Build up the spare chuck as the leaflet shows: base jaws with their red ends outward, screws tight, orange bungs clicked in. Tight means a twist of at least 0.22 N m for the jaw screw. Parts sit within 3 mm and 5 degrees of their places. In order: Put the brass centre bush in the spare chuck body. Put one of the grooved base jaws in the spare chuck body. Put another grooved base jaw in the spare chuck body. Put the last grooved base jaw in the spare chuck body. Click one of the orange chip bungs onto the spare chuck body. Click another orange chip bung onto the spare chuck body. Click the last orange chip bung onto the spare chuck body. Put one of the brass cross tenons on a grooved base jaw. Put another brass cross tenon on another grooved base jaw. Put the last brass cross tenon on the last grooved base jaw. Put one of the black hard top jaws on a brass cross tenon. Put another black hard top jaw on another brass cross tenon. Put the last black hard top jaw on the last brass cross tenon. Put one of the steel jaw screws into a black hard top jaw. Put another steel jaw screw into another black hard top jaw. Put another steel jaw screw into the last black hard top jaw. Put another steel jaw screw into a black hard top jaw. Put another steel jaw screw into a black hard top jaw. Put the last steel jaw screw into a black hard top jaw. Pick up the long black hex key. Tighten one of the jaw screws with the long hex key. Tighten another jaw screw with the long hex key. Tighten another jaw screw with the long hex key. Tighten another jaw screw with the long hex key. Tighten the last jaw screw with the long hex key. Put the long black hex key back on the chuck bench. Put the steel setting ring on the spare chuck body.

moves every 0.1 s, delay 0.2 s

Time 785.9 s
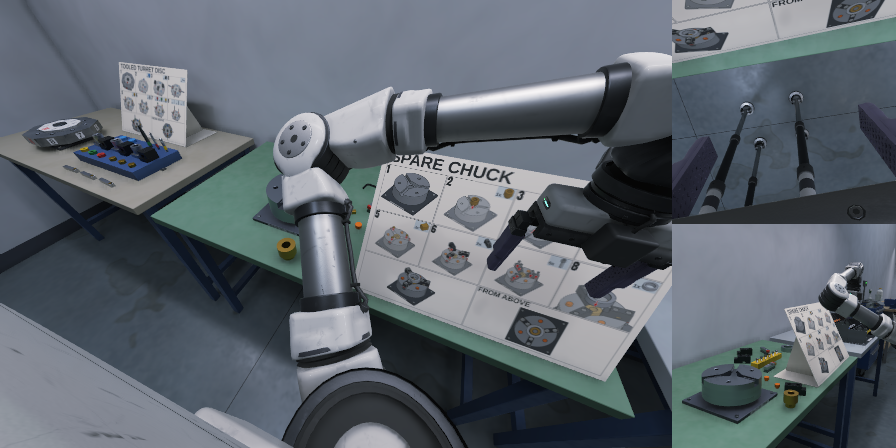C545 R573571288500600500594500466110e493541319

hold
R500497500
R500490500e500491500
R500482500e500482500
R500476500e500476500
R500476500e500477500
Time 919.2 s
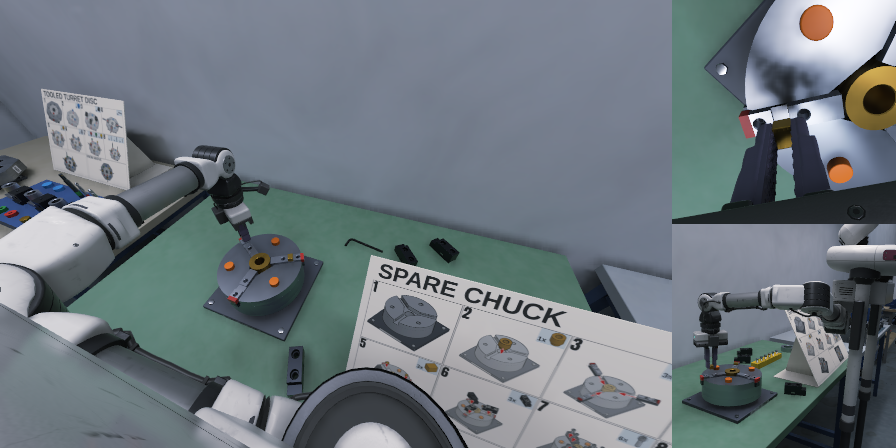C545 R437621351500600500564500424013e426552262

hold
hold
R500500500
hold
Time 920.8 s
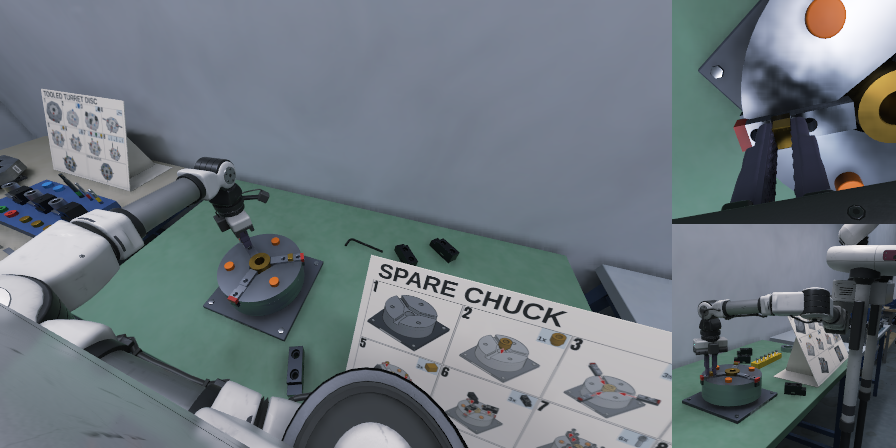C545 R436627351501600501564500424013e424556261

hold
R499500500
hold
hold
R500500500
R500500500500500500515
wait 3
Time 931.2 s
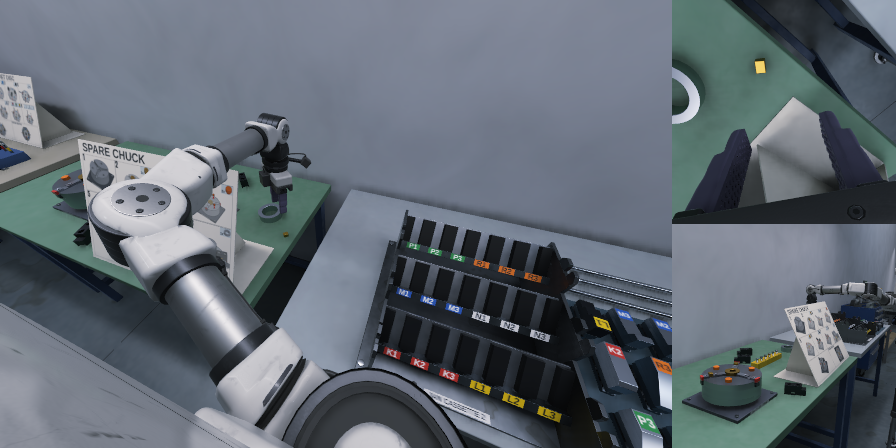C545 R457615379490599494555500417054e442552294

hold
hold
hold
R503509504499502501500
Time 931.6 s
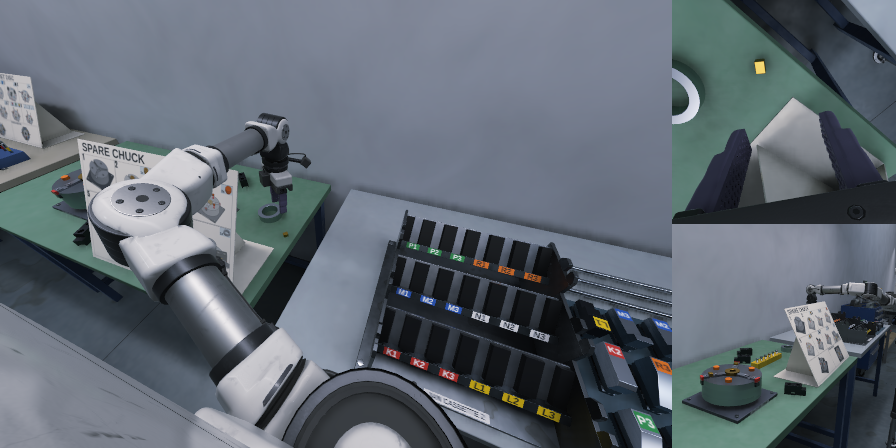C545 R457615379490599494555500417054e442552294

R505521509498504503500
R503538511496506506500
R496549511496508508500
R491545510496508507500
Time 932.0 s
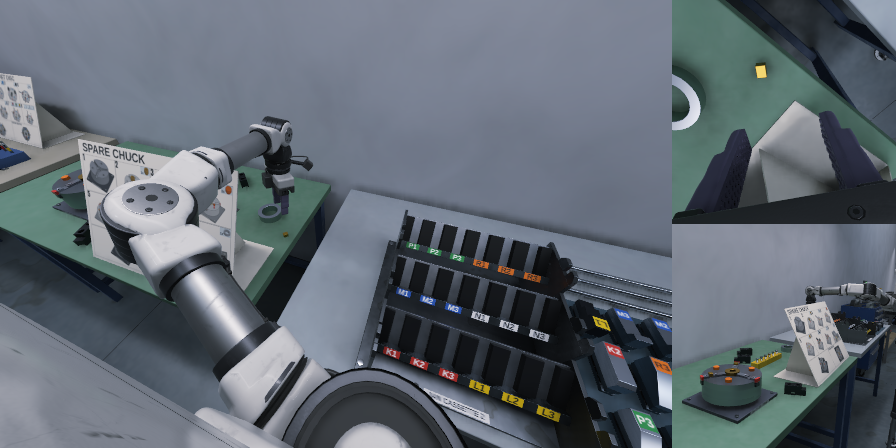C545 R458619381488599493553500415054e444554297

R490531508498506505500
R493515505499503503500
hold
hold
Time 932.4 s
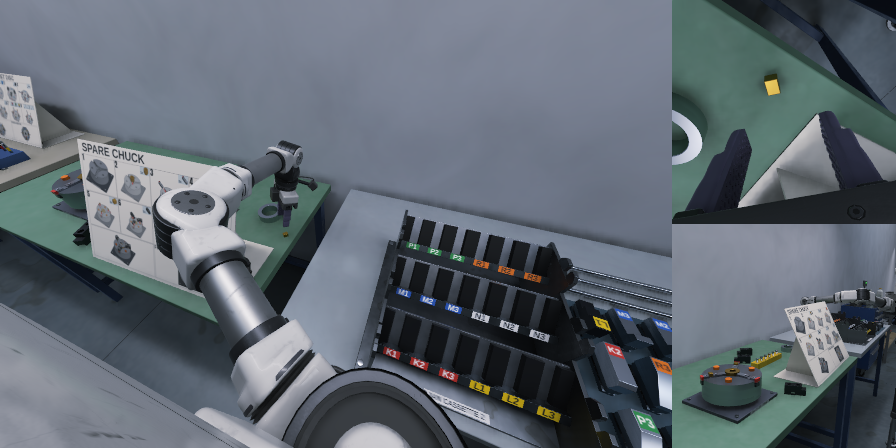C545 R455636385478597489544500410054e448562304

hold
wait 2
R499499500
hold
hold
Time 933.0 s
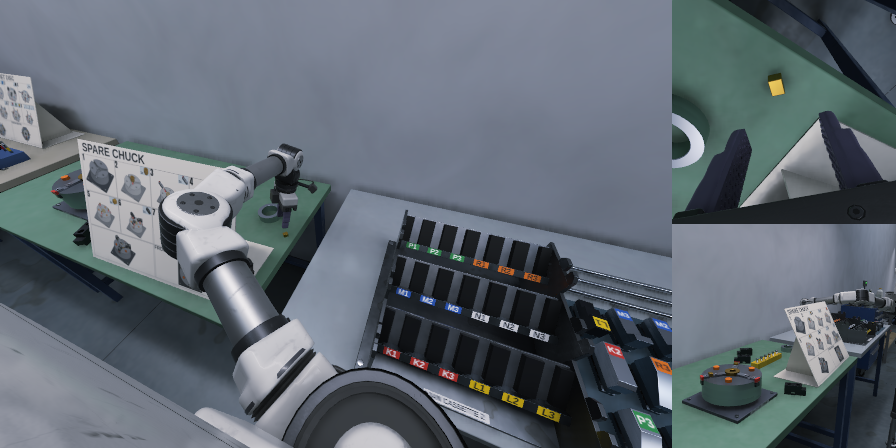C545 R454637385477597489544500410054e448563305

hold
R500506500500501500480
R499512501500502500500
R499521501500504500500
R499526501500505500500
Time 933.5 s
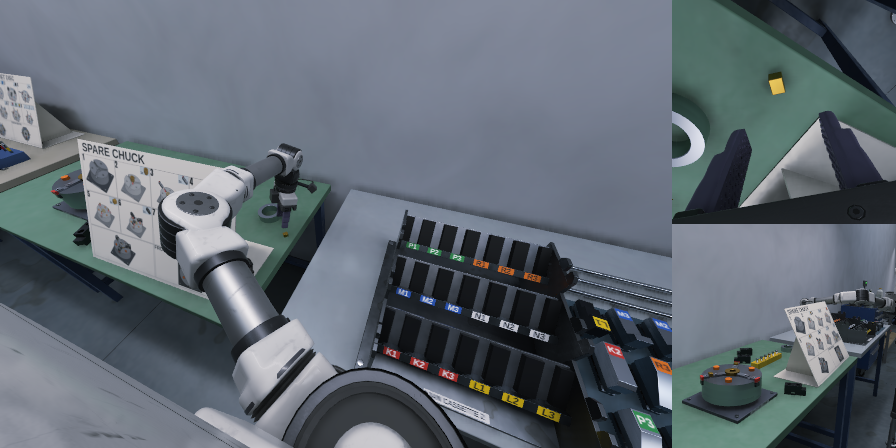C545 R454638385477597489543500410054e448563305

R499526500500505500500
R499522501
R499518501
R500514500
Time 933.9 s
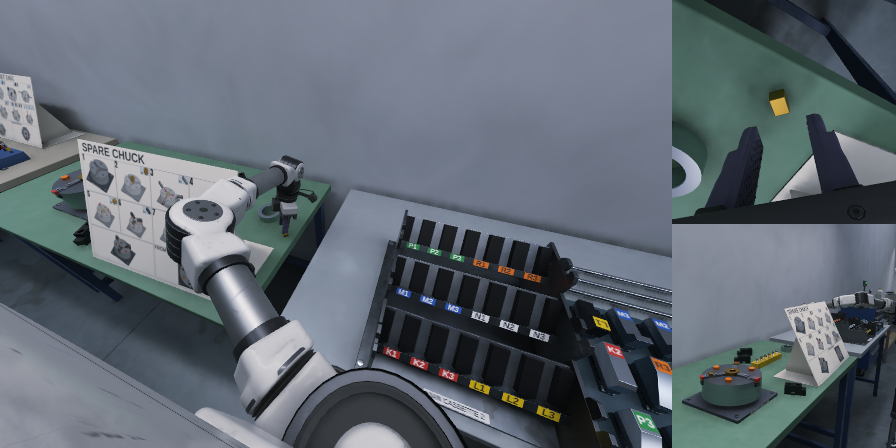C545 R453647386476597490538500407034e447568305

R500510500
R500507500
hold
hold
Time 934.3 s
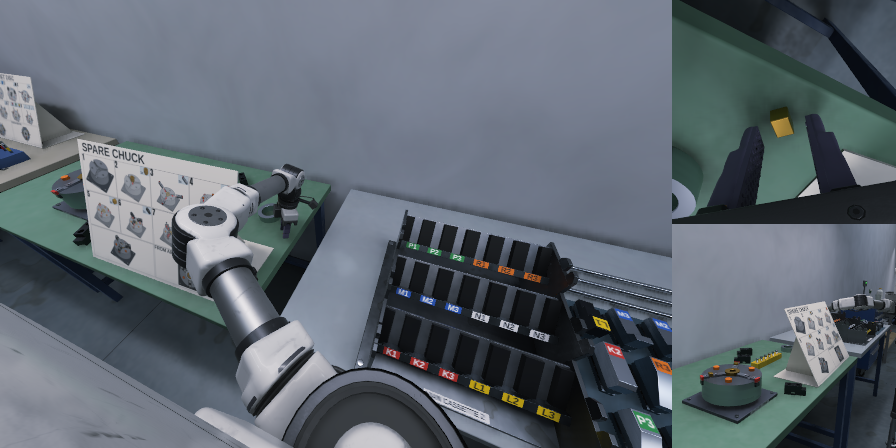C545 R453653386476597490537500407034e448571306

hold
R500499500500500500466
R500500500
hold
hold
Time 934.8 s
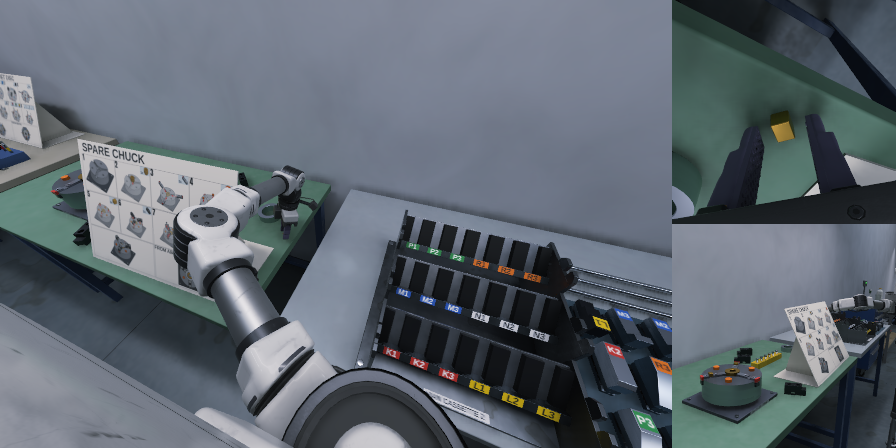C545 R453654386476597490537500407034e448572306

hold
hold
hold
hold
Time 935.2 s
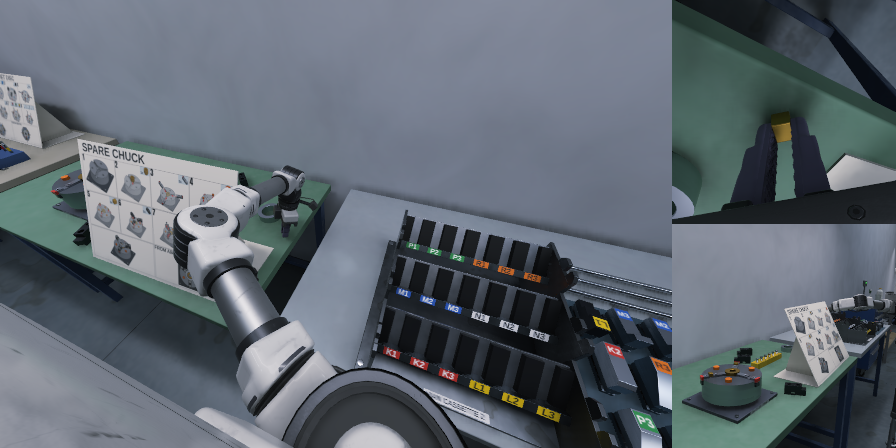C545 R453654386476597490537500407013e448572306

R500496500
R500490500
R500477500
R500466501500501500500
R502456508500503500500
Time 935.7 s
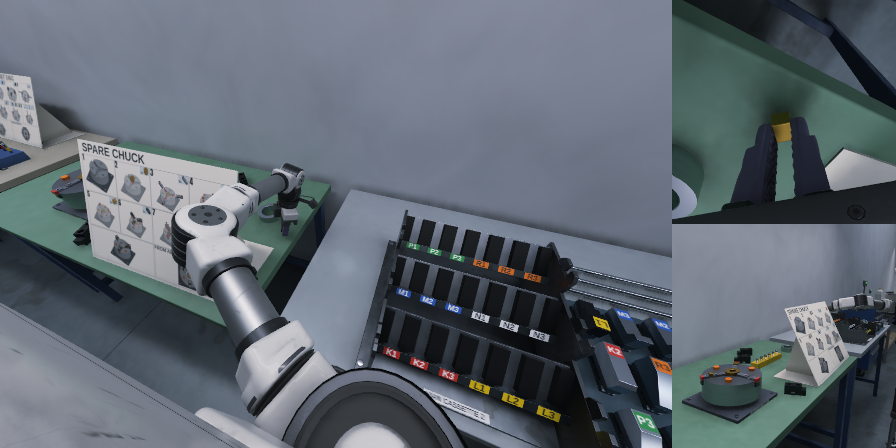C545 R453652386476597490537500407013e448571306

R504453517500505500500
R503453533500512500500
R500454543500520500500
R488454538500530500500
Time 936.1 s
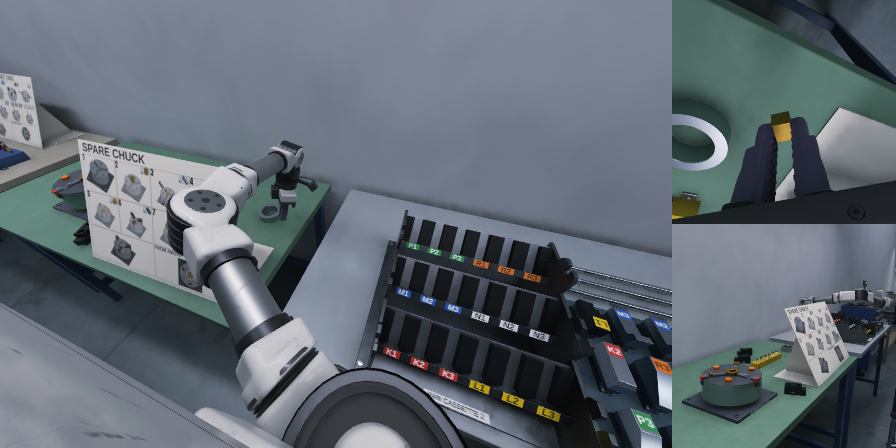C545 R454634391476597492532500405013e450563306

R476454525501537501500
R473461511501534501500
R479471502500526501500
R489486499500515500500
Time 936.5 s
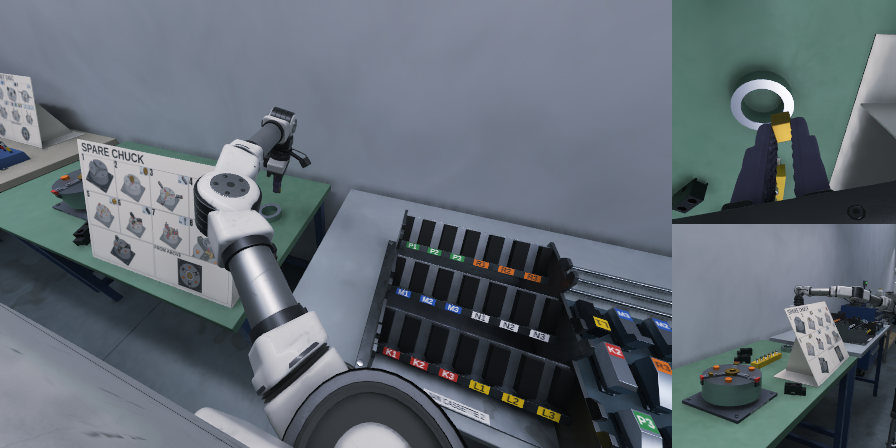C545 R448615404475597503488500401013e458559312

hold
hold
hold
hold
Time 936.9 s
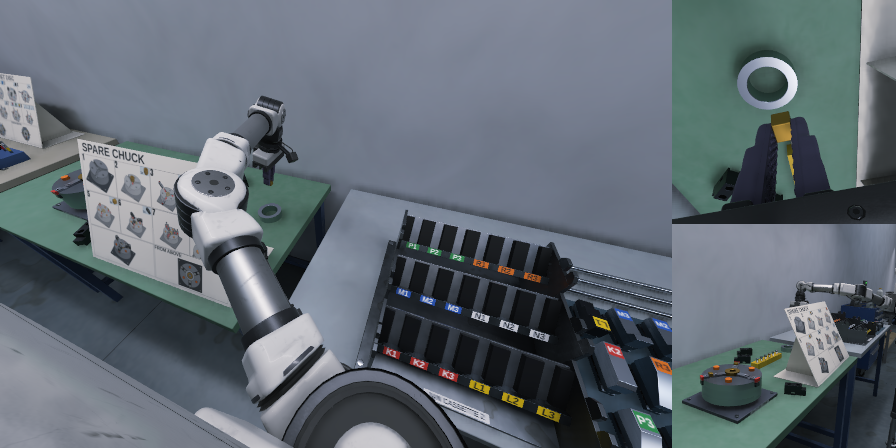C545 R444609404476597508471500404013e455556309

hold
hold
R500501500
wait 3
B500501500
B500502500
B499505500
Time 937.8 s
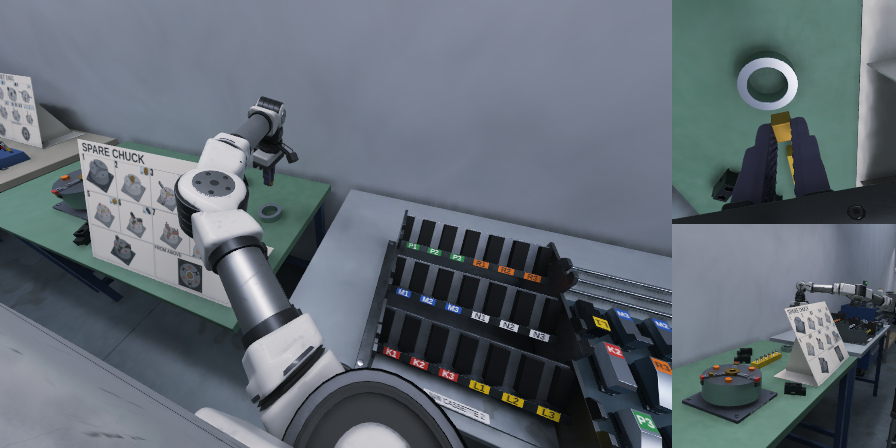C545 R444610404476597507471500404013e455556309

B499507500
B498510500
R500500500 B498512500
B497515500
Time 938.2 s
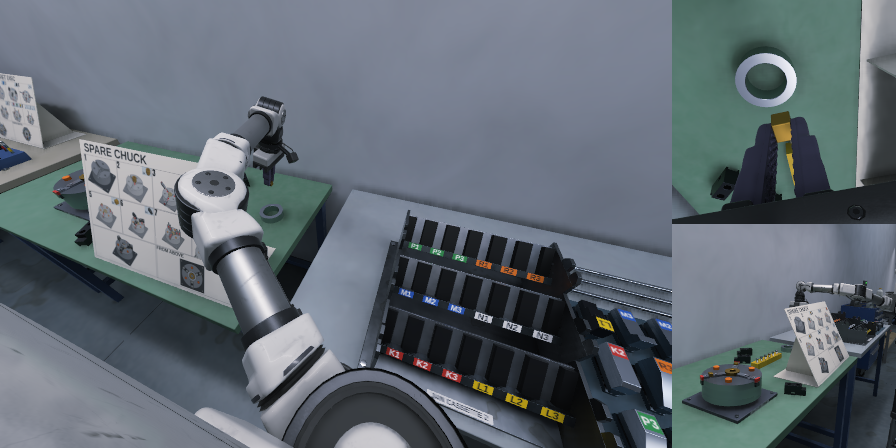C545 R444610404476597507471500404013e456556309

B497517500
B496520500
B496522500
B496524500
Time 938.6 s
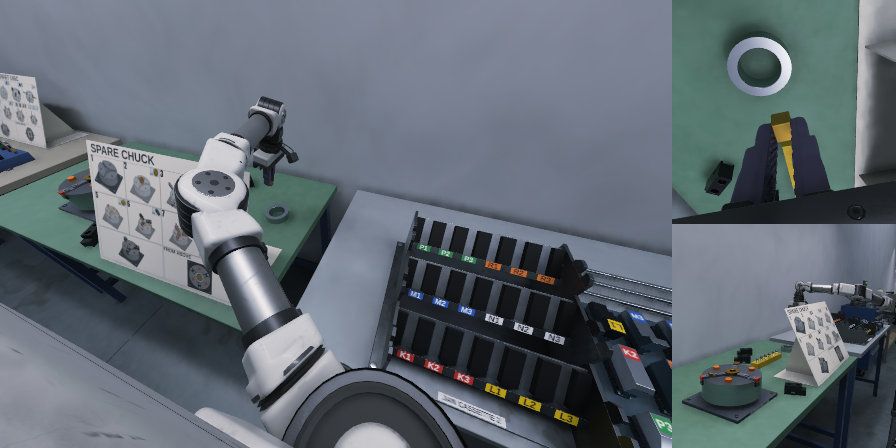C545 R444610404476597507471500404013e456556309

B496526500
B495529500
B494531500
B494532500
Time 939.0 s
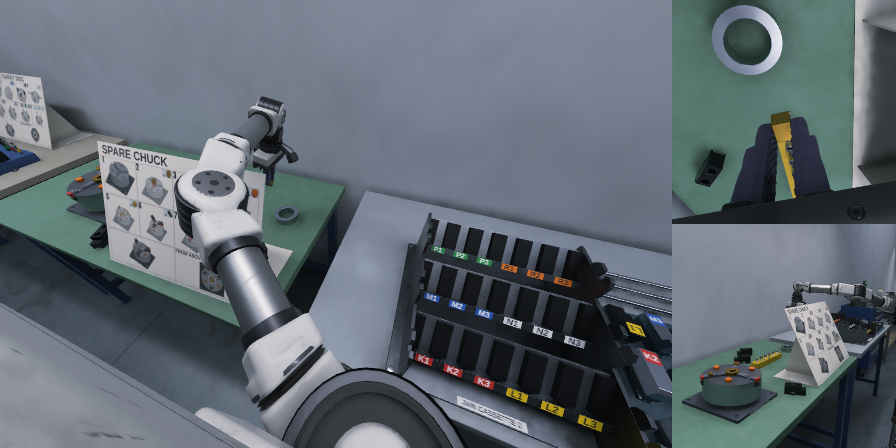C545 R444610404476597507471500404013e457556308

B494534500
B494536500
B493538500
B493539500
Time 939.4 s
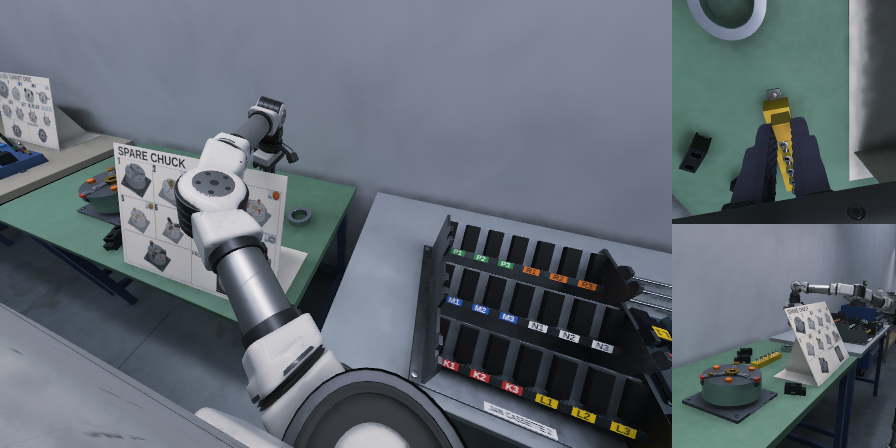C545 R444610404476597507471500404013e457556308

B493541500
B493542499
B492544499
B492545500
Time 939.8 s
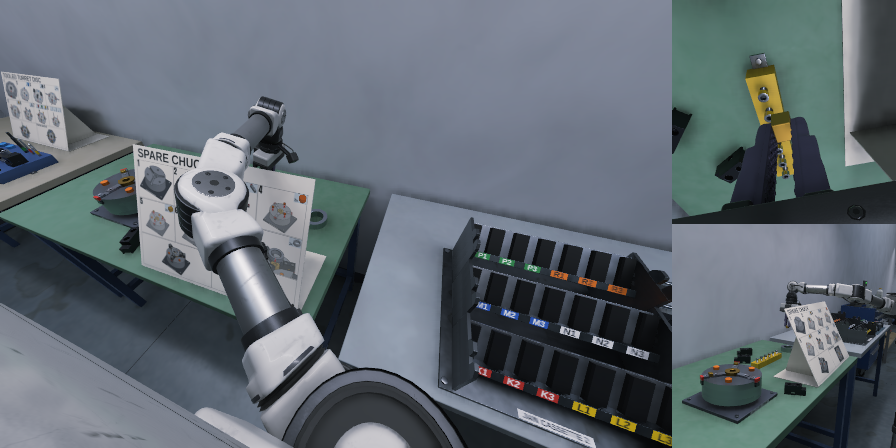C545 R444610404476597507471500404013e457556308

B492545500
B492546500
B492547500
B492548500
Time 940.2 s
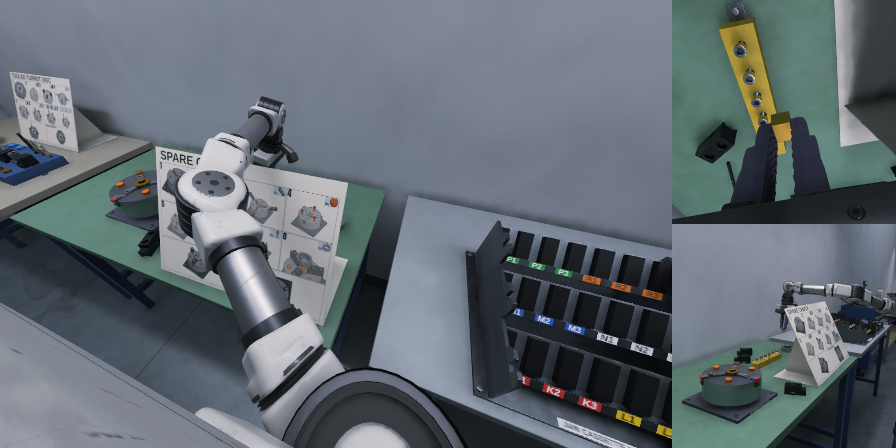C545 R444610404476597507471500404013e458556308

B491548500
B491548500
B491549500
B492549500
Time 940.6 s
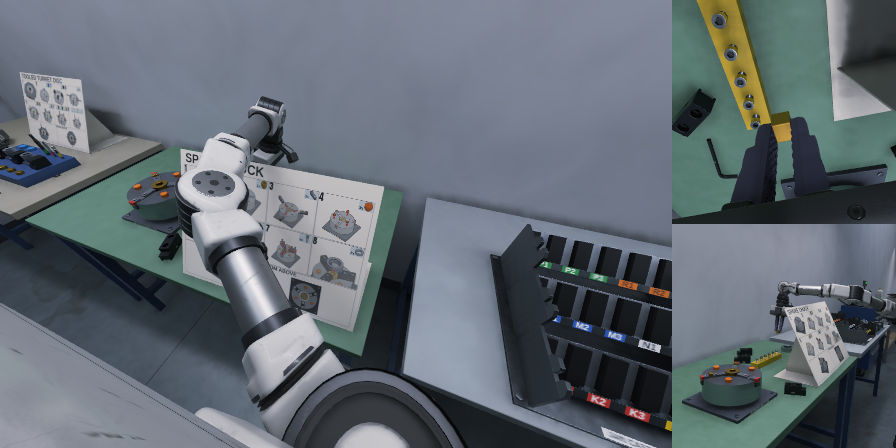C545 R444610404476597507471500404013e458556308

B492549500
B491548500
B491548500
B491547500
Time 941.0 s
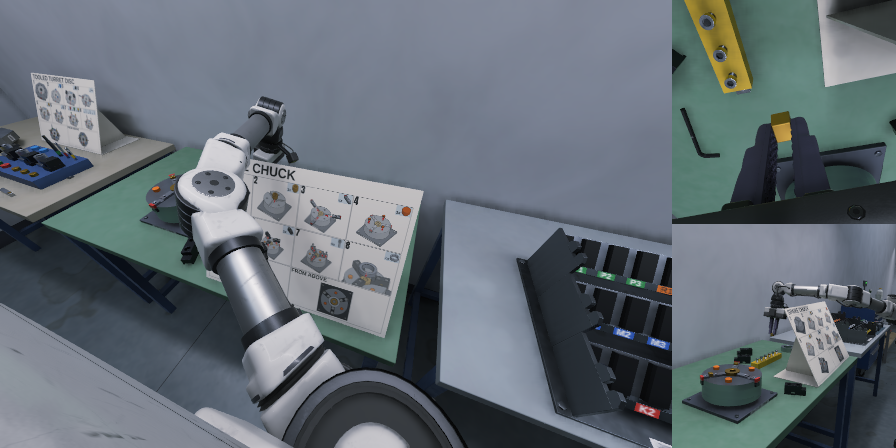C545 R444610404476597507471500404013e458556308

B492547500
B492546499
B492546499
B492545500
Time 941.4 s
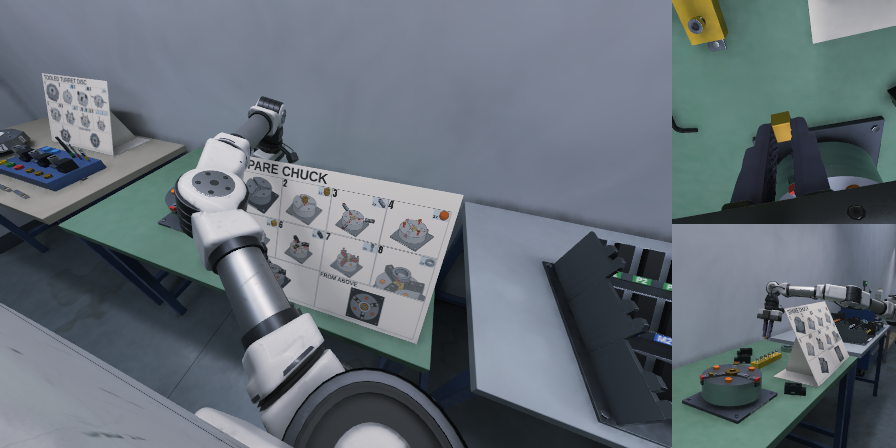C545 R444610404476597507471500404013e458556308

B493543500
B493542500
B493541500
B493539500
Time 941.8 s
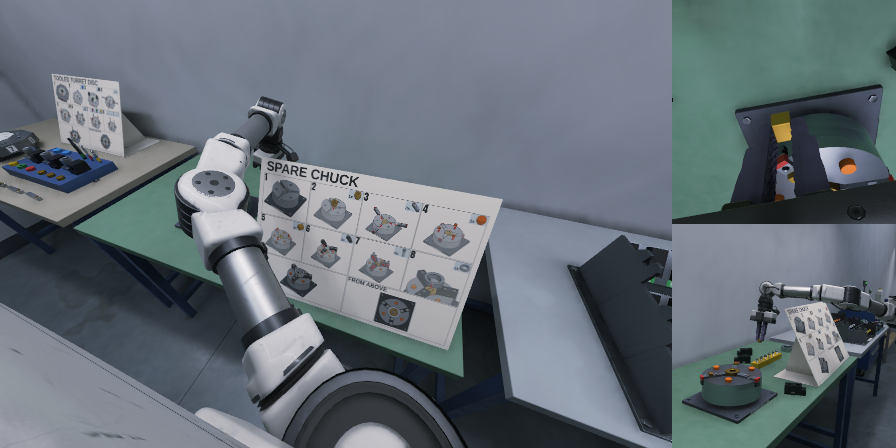C545 R444610404476597507471500404013e458556308

B493537500
B493536500
B494534500
B494532500
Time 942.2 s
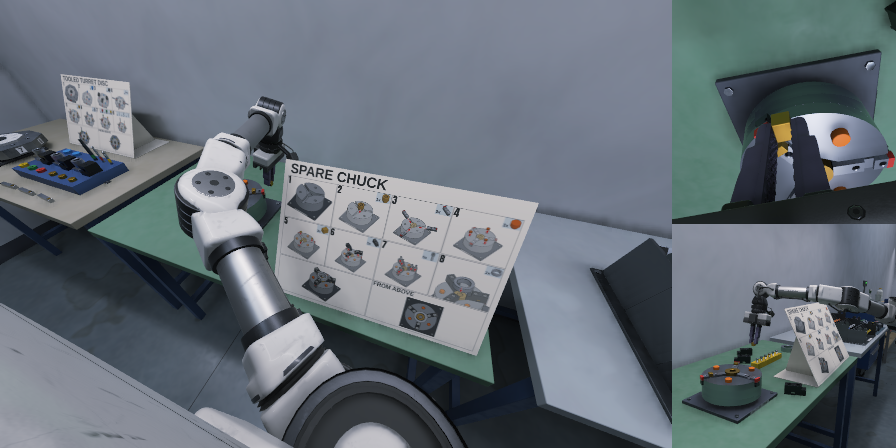C545 R444610404476597507471500404013e457556308

B495530500
B495529500
B496527500
B496524500
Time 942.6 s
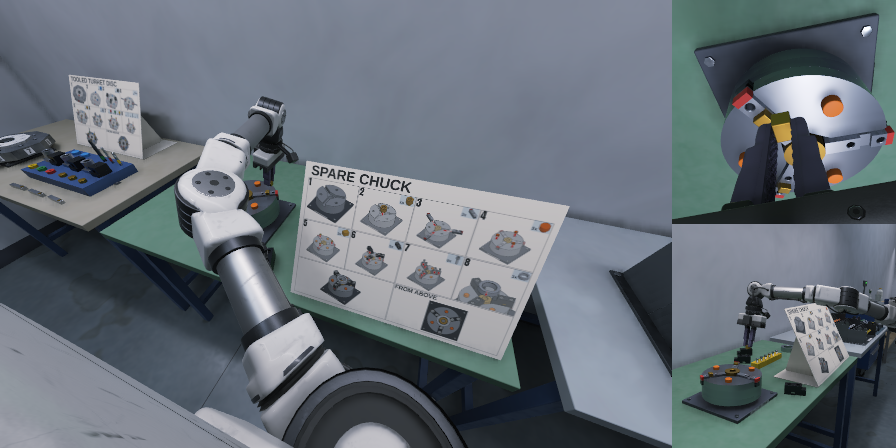C545 R444610404476597507471500404013e457556308

B496521500
B496519500
B497517500
B497515500
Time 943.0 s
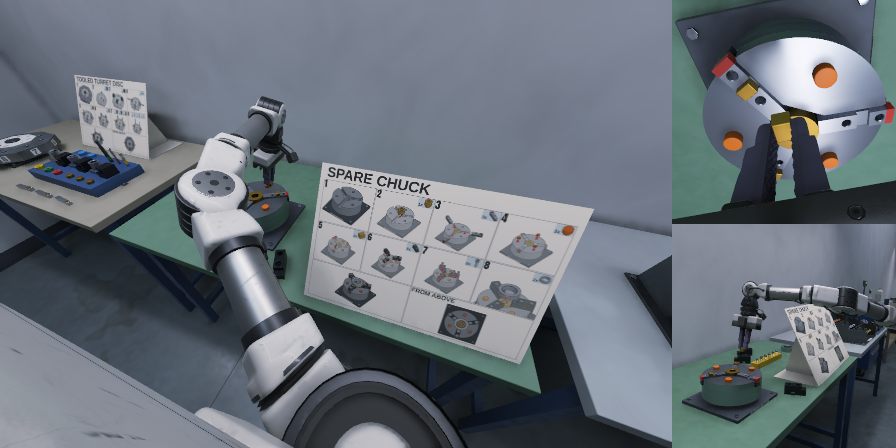C545 R444610404476597507471500404013e456556309

B498512500
B498510500
B499507500
B499505500
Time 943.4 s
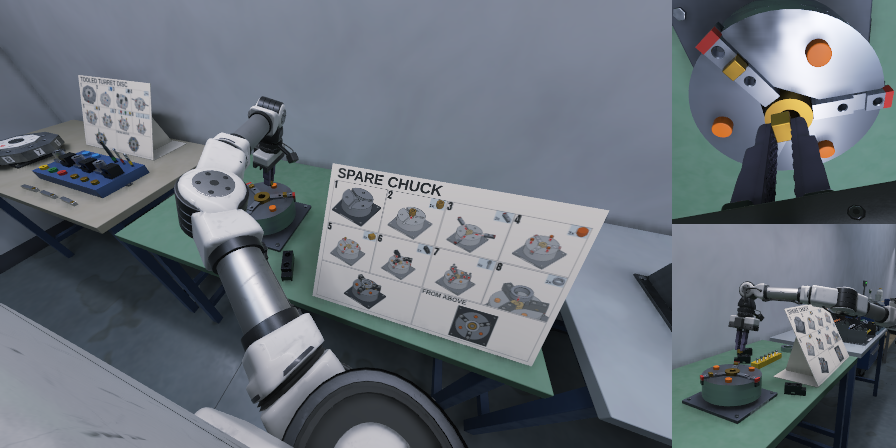C545 R444610404476597507471500404013e456556309

hold
hold
hold
R495499493
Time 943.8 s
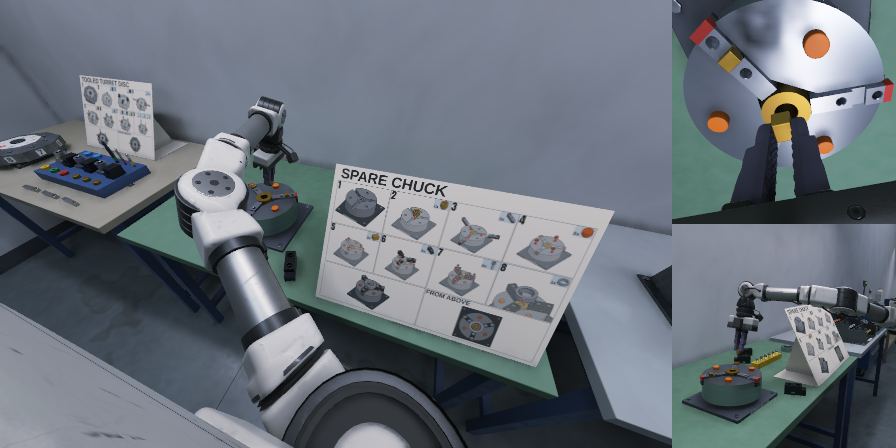C545 R444610404476597507471500404013e455556309

R488499486
R477499476500501500500
R470502470500502500500
R468513471500503500500
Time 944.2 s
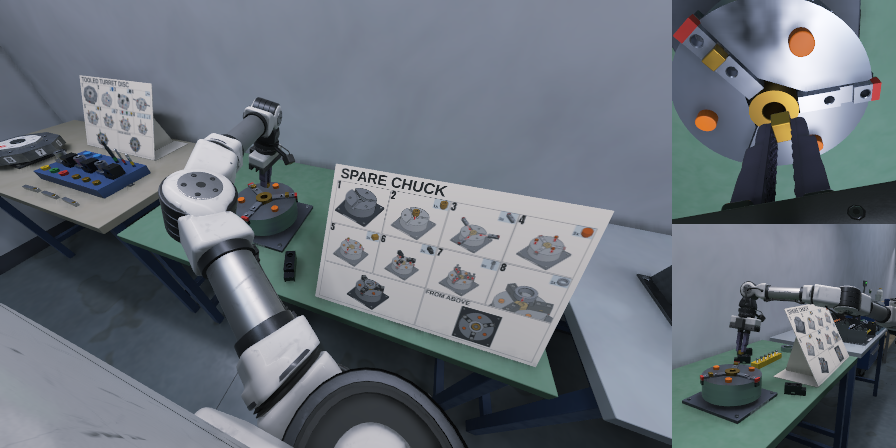C545 R441609400476597508471500404013e452555306

R473523478
R482526486499502500500
R491520492
R497511496500501500500
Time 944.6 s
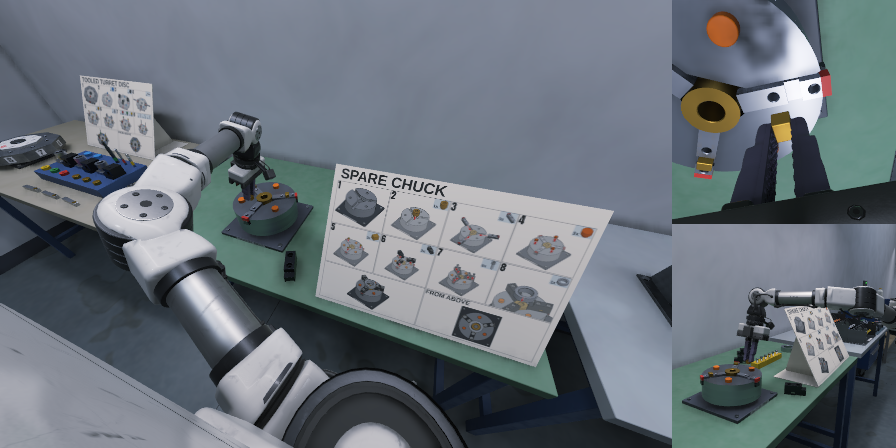C545 R429616390476597509468500405013e441554294

R499504499
hold
hold
R500504500
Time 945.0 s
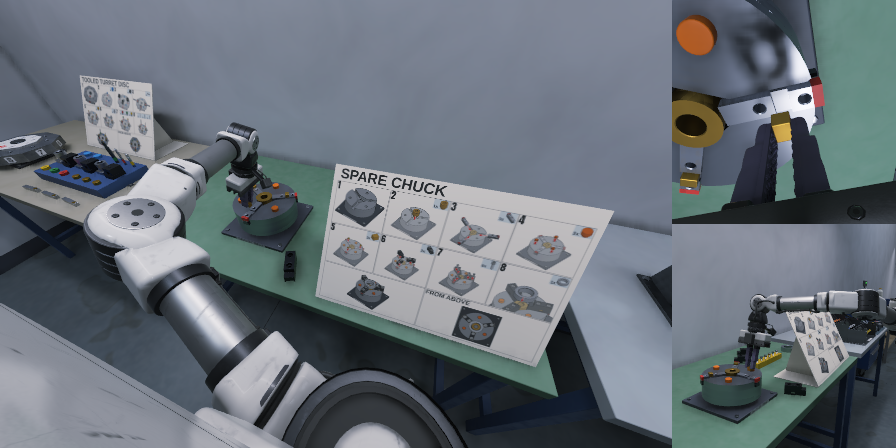C545 R428620388476597509466500406013e439556292

R500508500500500499500
R500511499
R499510499499500499500
R500506500
hold
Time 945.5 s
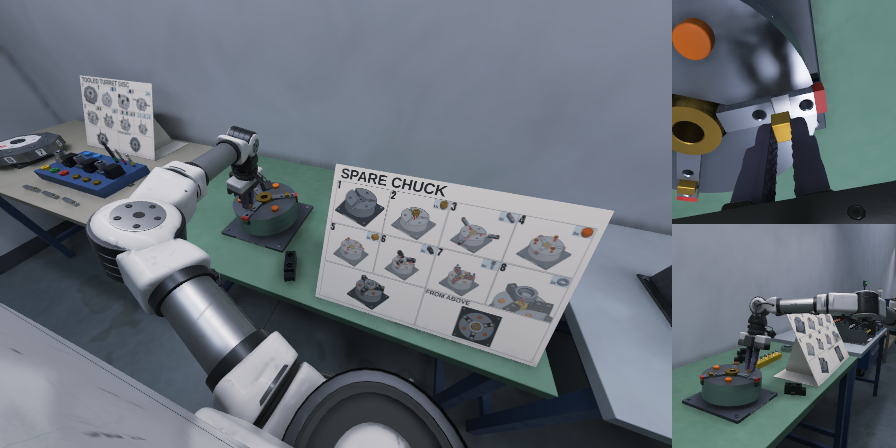C545 R428623388477597509466500406013e438558292

R500500500
hold
hold
hold
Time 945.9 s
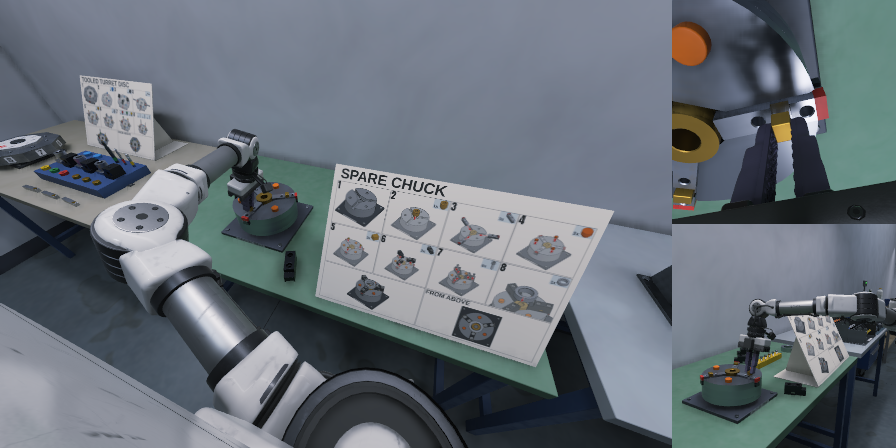C545 R428624388477597508466500406013e438559293

R500501500
hold
R500502500
R500503500
R500506500
R500507500
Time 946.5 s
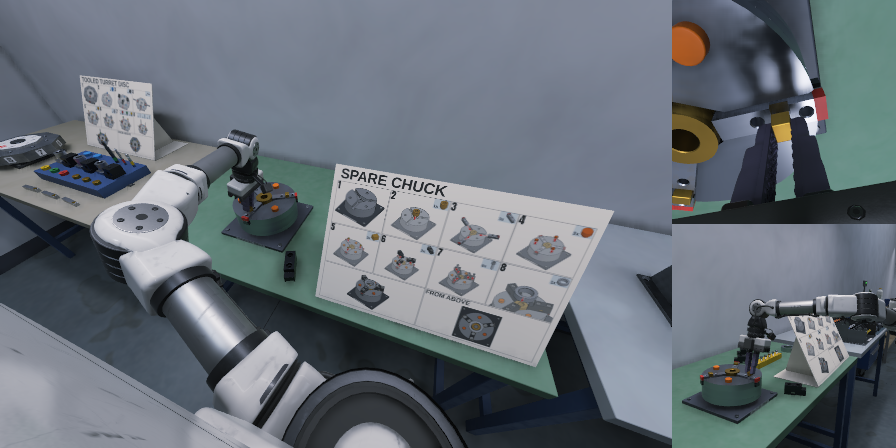C545 R427625388477597508466500406013e438559293

R500507500
R500505500
R500504500500501499500
hold
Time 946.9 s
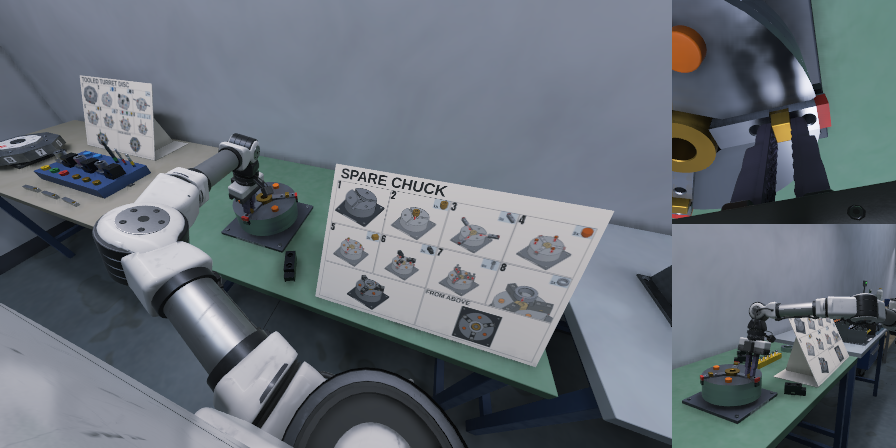C545 R427627388477597508466500406013e438560293

hold
R500502500
R500501500
R500500500
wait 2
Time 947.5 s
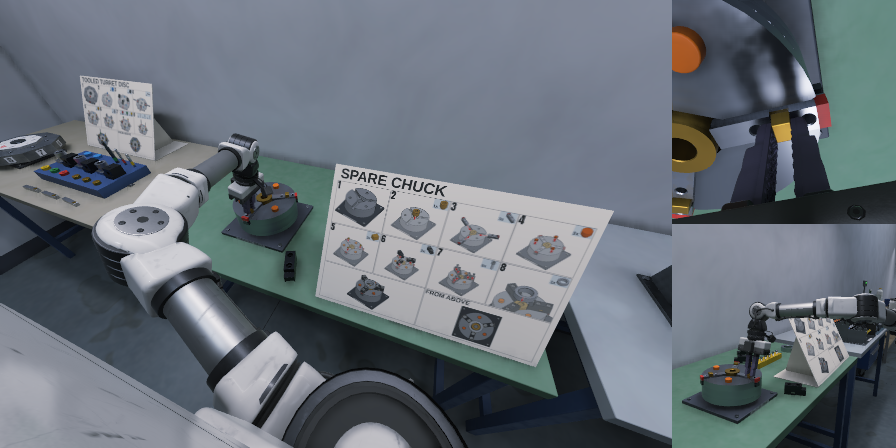C545 R427627388478597508465500406013e438560293

R500500500500500500515
hold
hold
hold
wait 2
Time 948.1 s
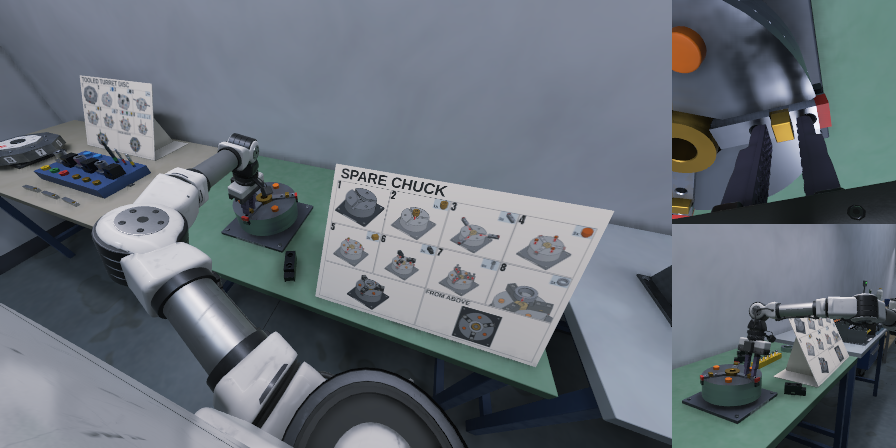C545 R428627388478597508465500406028e438560293

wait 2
R501495500
R503489498500502500500
R511483490499508499500
R520482479498517497540
R533490467497530495540
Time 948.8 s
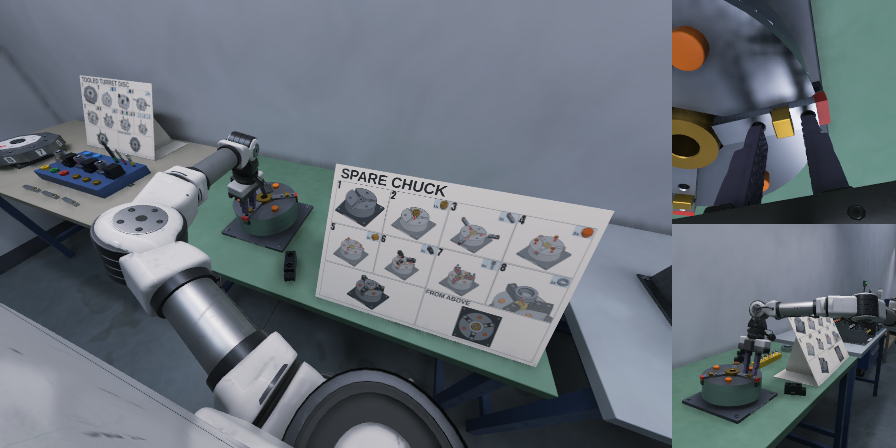C545 R428625388478597508465500406028e438559292

R542502459495541493540
R546516456493546493540
R546525458491547494540
R545533461491543495527
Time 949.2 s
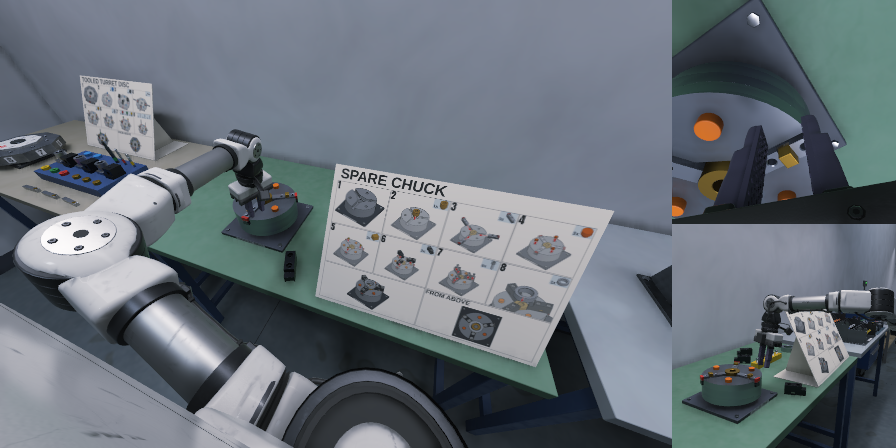C545 R440621376488599511432499427030e432555280

R542535466492536496500
R533530474494526498500
R522521484496516499500
R511511492498508499500
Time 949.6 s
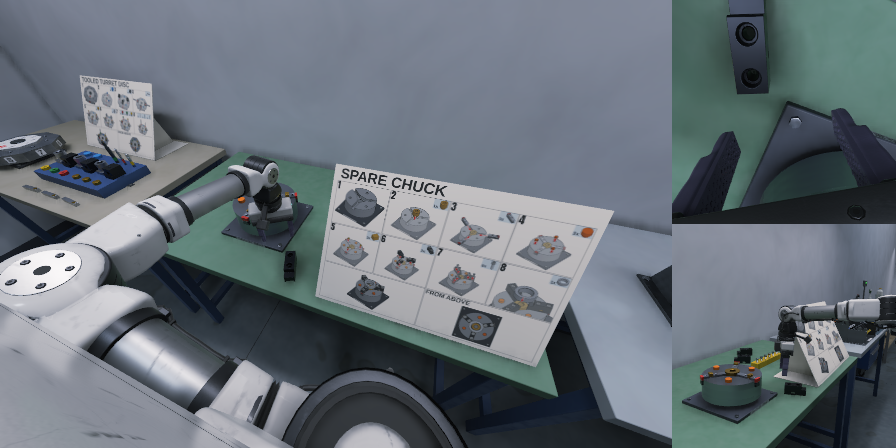C545 R459633360499600504402500478072e427560274

hold
R501500499
hold
R500501499500500500480
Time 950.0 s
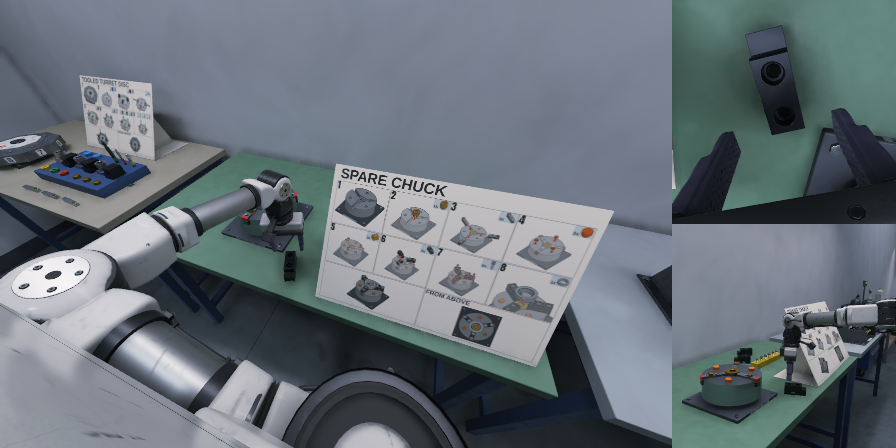C545 R464638355500600500400500494072e427563274

R500504495
R501508489
R501513485500499500500
R501517485
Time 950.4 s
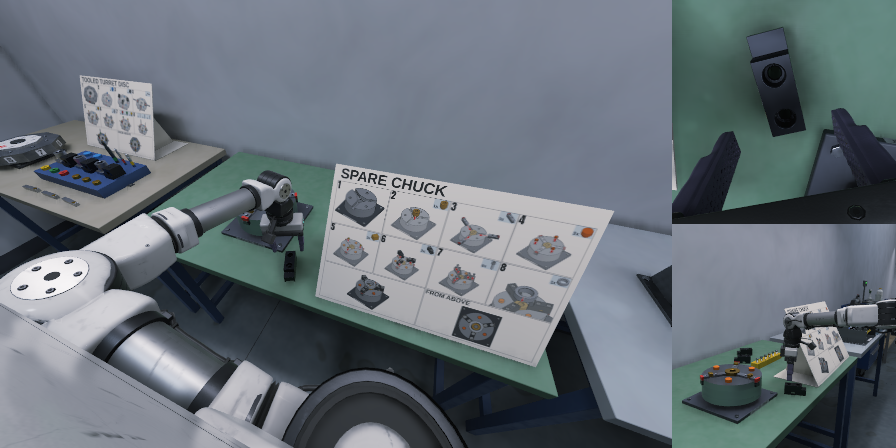C545 R465639355500600500400500494072e426563273

R500519491
R500518497
R500518500
R500517500
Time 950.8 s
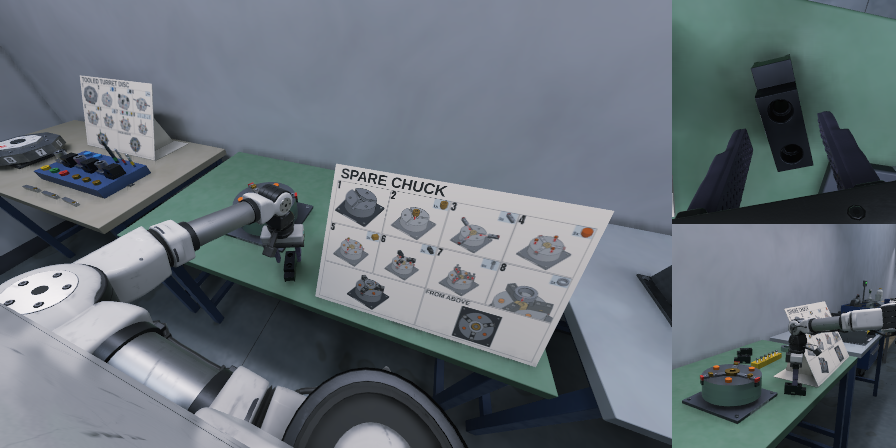C545 R465645349500600500400500493052e425565270

R500513500
R500509500
hold
hold
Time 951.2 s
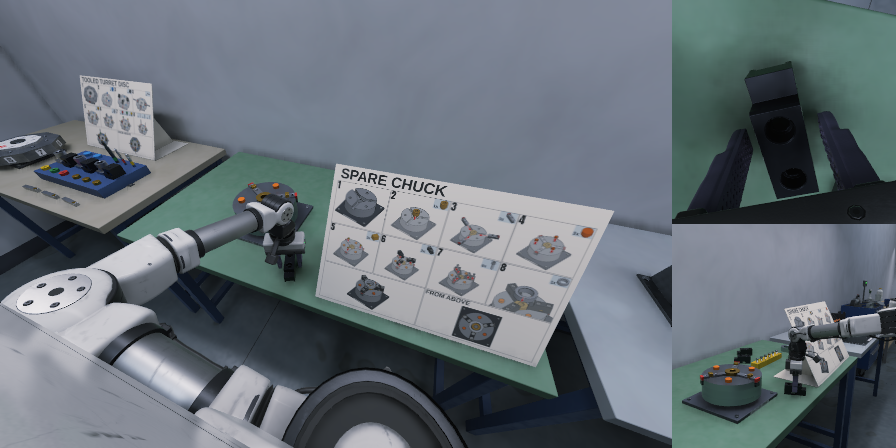C545 R465652349500600500400500493052e425568271

R500500500
hold
R500500500500500500460
R500500500500500500460
R500500500500500500460
hold
R500500500500500500460
